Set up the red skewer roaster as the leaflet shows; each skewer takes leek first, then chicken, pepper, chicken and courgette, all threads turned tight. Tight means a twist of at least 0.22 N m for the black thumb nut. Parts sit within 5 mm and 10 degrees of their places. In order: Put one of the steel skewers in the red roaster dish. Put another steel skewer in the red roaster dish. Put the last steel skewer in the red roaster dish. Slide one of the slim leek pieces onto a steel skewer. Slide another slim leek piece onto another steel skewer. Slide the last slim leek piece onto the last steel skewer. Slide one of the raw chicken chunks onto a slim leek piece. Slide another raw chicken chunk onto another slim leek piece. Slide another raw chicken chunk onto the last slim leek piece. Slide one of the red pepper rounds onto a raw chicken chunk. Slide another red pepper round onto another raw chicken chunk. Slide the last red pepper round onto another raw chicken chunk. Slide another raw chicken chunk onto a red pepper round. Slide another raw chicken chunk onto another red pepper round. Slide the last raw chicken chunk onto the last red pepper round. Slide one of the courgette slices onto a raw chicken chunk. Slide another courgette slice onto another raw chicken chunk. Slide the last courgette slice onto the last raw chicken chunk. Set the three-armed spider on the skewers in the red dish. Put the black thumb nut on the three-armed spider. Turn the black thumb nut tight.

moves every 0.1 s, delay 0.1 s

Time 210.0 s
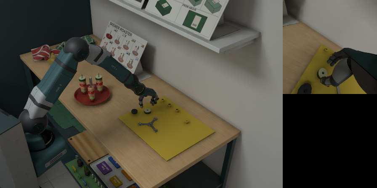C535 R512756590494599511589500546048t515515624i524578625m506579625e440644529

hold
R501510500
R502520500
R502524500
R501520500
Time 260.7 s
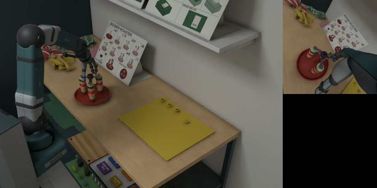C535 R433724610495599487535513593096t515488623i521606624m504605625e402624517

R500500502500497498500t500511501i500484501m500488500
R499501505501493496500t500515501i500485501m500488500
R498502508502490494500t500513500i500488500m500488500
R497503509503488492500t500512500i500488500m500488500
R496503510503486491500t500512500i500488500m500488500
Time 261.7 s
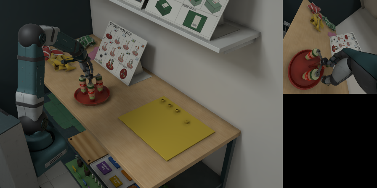C535 R432726620525597499497502600041t515518624i521574625m504575625e402626520

R496503510504486489500t501514497i500490498m500495499
R497503510503487489500t500505499i500497499m500498499
R497504511503487489500t500497500i500504500m500501500
R496504511504487488500i500506501m500502501
R496503510504488489500t500496501
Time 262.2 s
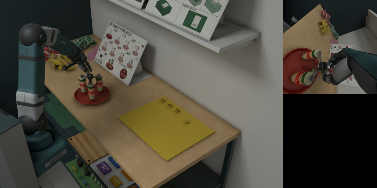C535 R431727626543589513473499596036t515522624i521572625m504573625e402626523

R497503508503489490500
R498502506502492492500
R499502505502494494500
R499501503
hold
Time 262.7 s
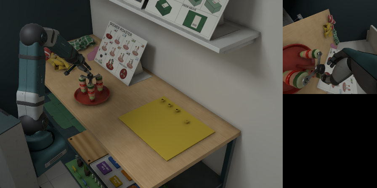C535 R430728629552582523460500592038t515521624i521573625m504574625e402627525

hold
hold
R500506499
R500512499
R500514500
R500512500t500506500i500496500m500495500
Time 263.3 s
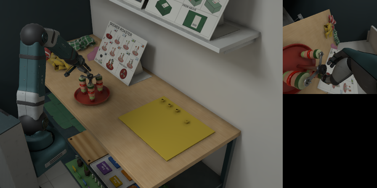C535 R430731629552582523460500592038t515521624i521573625m504574625e402628527

R500508499
Rt500505500i500496500m500495500
R500500500t500504500i500496500
Rt500504499i500497499m500498499
Rt501515496i500491498m500494498
Rt502525491i499485495m500491496
Rt503527491i499483495m500490497
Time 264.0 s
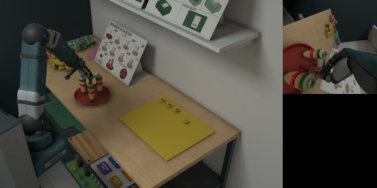C535 R430734629552582523460500592026t515527624i521568625m504568625e403629529

R500500500499501502500t503527491i499482495m500490497
R501498502496511512500
R503498503493521522500t503527490m501491497
R504498503494527526500t503525491i499485495m501492497
R504498502497529525500t503522493i499487496m501494498
R504498502500530524500t504523492i499486495m501493498
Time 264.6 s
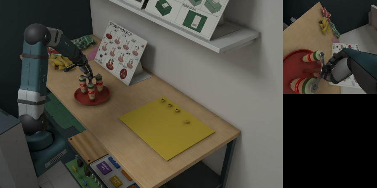C535 R430734629528596503490499600025t513527624i521567625m504567625e404630531

R504498501502531523500t505525492i500484495
R504499500504531522500t506526491m500492498
R504499499507531521500t506527490i499483494m500492497
R503499499510530520500t507527490
R503500498512530520500
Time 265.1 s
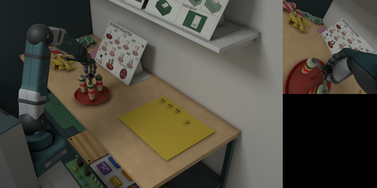C535 R431734629492600503540500592024t512528624i522567625m504567625e406630531

R503501497515529520500
R502501497517527518500
R502501498512517512500t509527490m501492498
hold
Rt511527490
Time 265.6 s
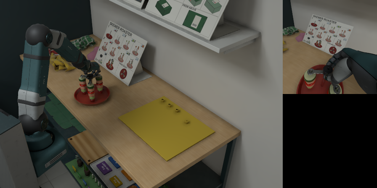C535 R431734629470589535577500564024t511528624i521567625m504567624e406629529

hold
R500500501t509521494i499487496m500494499
Rt503507499i500495499m500498500
Rt500499500i500501500m500501500
Rt500497500i500503500m500503500
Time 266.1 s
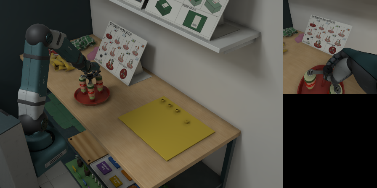C535 R431734629470589536577500564025t511527624i521567625m504567624e406629529

Rt500496500i500505500m500505500
Rt503494500i500506500m500507500
Rt505494500i500503500m500503501
Rt504497500
R500500500499498498500t502500500
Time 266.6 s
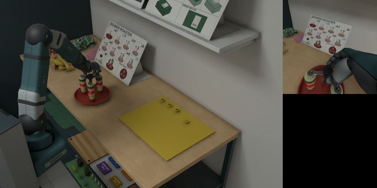C535 R431734630470588536577500564039t513520624i522574625m504574625e406629529

R500499501491487490500m500499500
R499499503483474482500
R498498504482467477500
R496499503486465476500
R495499502490464476500
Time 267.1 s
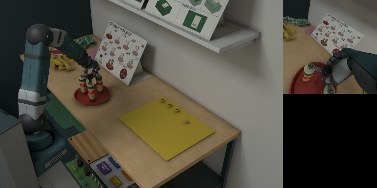C535 R431734629484598511554499584039t515520624i522574625m504573625e406630530

R495499501493463475500
R494501499496463473500
R494501498500464472500
R495502497504465470500
R495502496507468469500t500504500i500495500m500495500
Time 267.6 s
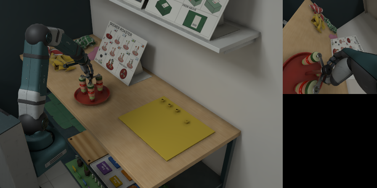C535 R431734629529596504489499599039t515520624i522574625m504573625e404630531

R497502497506480479500
Ri500495500m500495500
Rt500503501i499500500m500495500
Rm500499500
R500500499t500504500m500501500
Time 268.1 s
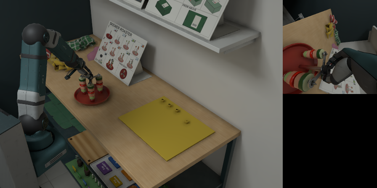C535 R430734629552582523460500592030t515524625i521570626m504568626e402629529

Rt501505499i500495499m500497499
Rt502515495i500488497m500492497
Rt502523492i500482495m500489496
Rt502518494i500487496m501492497
R500500500499502502500i499487497m501492498
R502499501496511512500
R503498502493521522500t502521493i499486496m500491497
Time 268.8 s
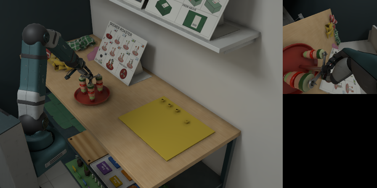C535 R430734629550584521462500593026t515527624i521568625m504567625e403629529

R504498503494527526500t503524492i499484495m500490496
R505498502496530526500t506528491i499484495m500489496
R505497501499531524500
R505498500502531523500t510527491
R505498499505531522500t512527491
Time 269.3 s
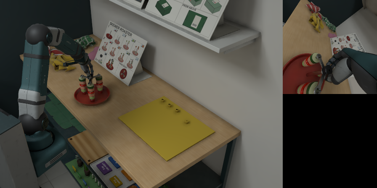C535 R430734630512599499512500599024t508527623i521566625m504566625e405630532

R505499499507531521500
R504499498509531521500t515527491
R504500497512531520500
R503501496516530520500t518526491
R503501496517527519500
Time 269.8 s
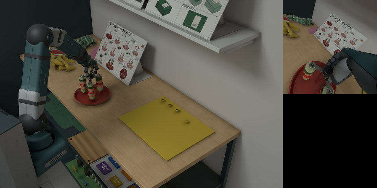C535 R431734630481597514558500582023t505528623i522565625m504567625e406630530

R502501497511518512500t520526491i498484494m501488496
R502501499505508505500
Rt522525491m500486496
hold
Rt514520494i499487495m500490497
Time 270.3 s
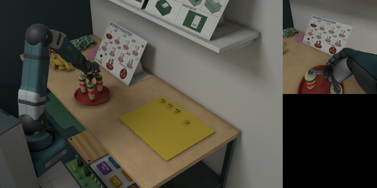C535 R431734629471589535576500565023t506529622i521567625m504568625e406629528

Rt506507499i500495499m501497499
Rt500499500i500501500m501501500
Rt500497500i500503500m501503500
Rt501495500i500505500m500505500
Rt506492501i499506500m500506500
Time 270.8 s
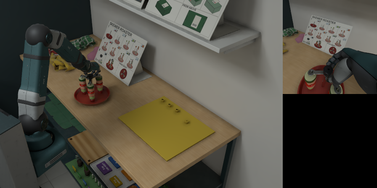C535 R431734630470589536577500564029t504527622i522570626m504571625e406629529

Rt510492502i499503500m500503500
R501500500t508496502
Rt504500501
Rt502501500
Rt501501500
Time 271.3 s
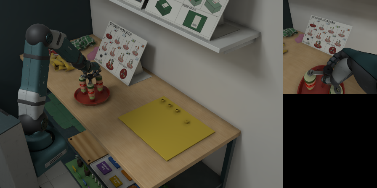C535 R431734630471588536577500564040t514520624i521574626m504575625e406629529

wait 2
R499500501491487491500
R499499503483473481500
R498499504482466477500m500499500
R496499503485464476500
R495499502489463475500
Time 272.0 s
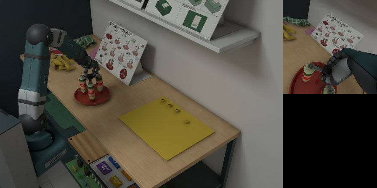C535 R431734630487599508548499588039t515520624i521574626m504574625e406630531

R495499501493463475500
R495501499496464474500
R494501498500464472500
R494502497505465469500
R495502496507468469500t500505500i500494500m500496500
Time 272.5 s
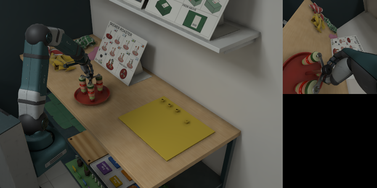C535 R431734629534594507483499598039t515520624i521574626m504574625e403629530

R497502497505481480500
R499501499502493492500t500505500i500494500m500496500
R500500500t500504500i500499500m500496500
Rt500499500m500496500
Rt501504499i500495499m500499500
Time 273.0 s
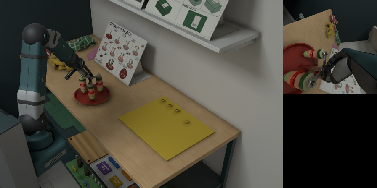C535 R430734629552582523460500592029t515525625i521569626m504569625e403629529

Rt501514496i500488497m500496498
Rt502521494i499484496m500494498
R500500500500502502500m500494498
R501499501497511512500t502520494i499485495m500494498
R503498503493521522500t503521494i500485495
R504497503493527526500t504523493i500484495m500494498
R505497502496530526500t506526492i499483495m500494498
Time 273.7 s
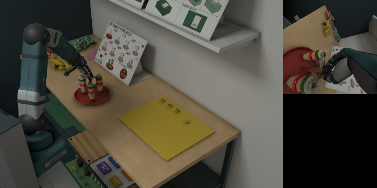C535 R430734629540591511474499597025t512526624i521566625m504567624e403629530

R505497501500531524500t509528490i498482494m500493498
R505498501502531523500t512528490
R505498500505531521500t516528490
R506498499507531521500
R508499497509531520500i498486495m501490497
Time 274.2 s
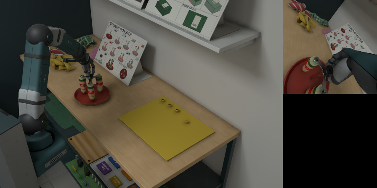C535 R430734630496600502533499594023t510528623i522563625m504569625e405630532

R508500496512531520500
R508501495515531520500t515526491m500487496
R508501495517528519500
R508501495512518512500
R507501494504508505500t505522492i498485495m500482495
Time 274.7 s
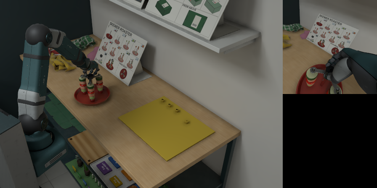C535 R430734631472591531573499569019t518533623i522561625m504571625e406629529

R505501494t495516493i499488495m500488497
Rt493510496i499490496m501489497
R501502495499500500500t495509497i500490496m501490497
R497497501499499500500t494500500i500496498m501494498
R493492508499498500500t491484504i500509501m500502499
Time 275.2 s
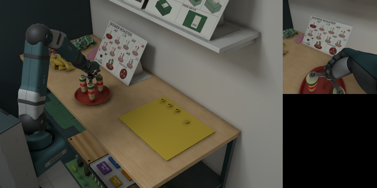C535 R431733631470588537577499564000t525547618i521555623m504566625e406629529

R493491507500498500500t491473506i500517502m500508500
R495494503t494476504i500518502m500510501
R499488501
R500477500500499499500t499495500i500503500m500501500
R499466497499497497500t500497500i500502500m500501500
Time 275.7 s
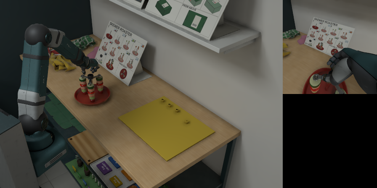C535 R429728634469588536576500565039t515520624i521574625m504574625e404628527

R497462494497494496500t500497500i500503500m500503500
R496468492495492493500
R496478490494489491500t500496500i500503500m500503500
R495486489493487490500
R495489488493487490500t500496500i500503500m500503500
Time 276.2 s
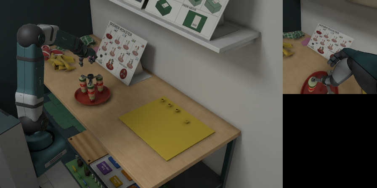C535 R427713629476594525565497576047t515516624i521578625m504578625e401624517

R495490488494487491500
R495490488494487491500t500497500i500503500m500503500
R495490488494487491500
R495490488494486491500t500497500i500503500m500503500
R495490488494486491500
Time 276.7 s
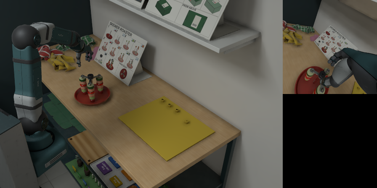C535 R425708623487599511547496588054t515512624i521581625m504581625e399623512

R495491489494487492500t500498500i500503500m500503500
R496493491495490494500
R497494493496492496500i500501500
R498497496498496498500
hold
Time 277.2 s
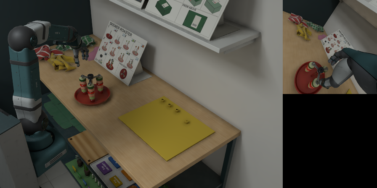C535 R424704617499600501528500596060t515510624i521584625m504584625e398622508

R500500500500500500500
hold
R500500500
hold
hold
